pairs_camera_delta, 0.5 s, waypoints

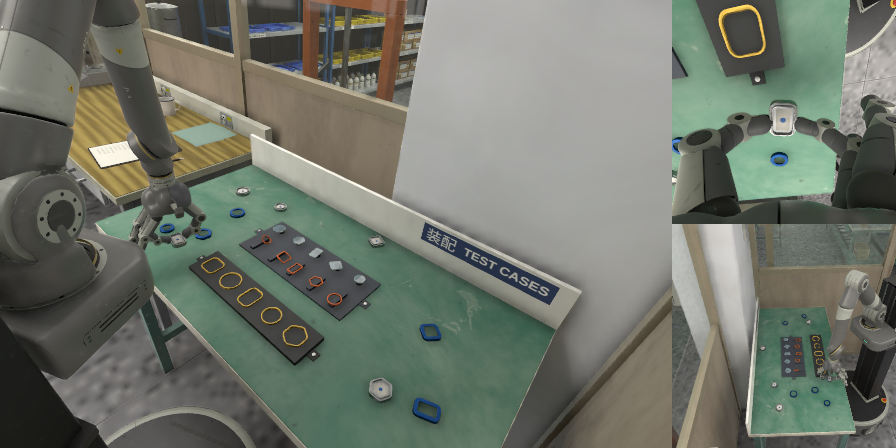R -433 40 972, -7 81 59, -81 30 -51, 28, tips 0 -28 158, 30 106 171, 0 23 160, -30 106 171. Base. Camera 685, 6 -81 -58

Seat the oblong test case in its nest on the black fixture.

position x=+93 y=+42 z=-48 rotation rx=-2.2 ry=+26.6 rz=+18.5 grip=-15 thumb thumb_x=+0 thumb_y=+2 thumb_z=-1 index index_x=+0 index_y=+0 index_z=+0 middle middle_x=+0 middle_y=-4 middle_z=-2 ring ring_x=+0 ring_y=+0 ring_z=+0 | base forward=+0 left=+0 turn_left=+0.0
